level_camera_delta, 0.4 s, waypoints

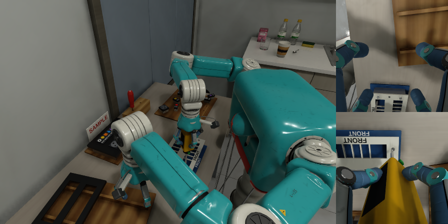R 71 538 561, -1 100 1, -93 0 -36, 35, tips 0 -24 122, 25 0 122, 0 25 122, -24 0 122. L -76 510 341, 1 100 1, -91 1 -42, 76, tips 0 45 123, 44 0 123, 0 -45 123, -44 0 123. Base. Camera 757, 0 59 81, 100 0 0

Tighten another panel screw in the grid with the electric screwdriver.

R498510500500499500486t500528483i462500475m500461473r538500474 L501500501500502500501t500499500i500500500m500500500r500500500 B499500500
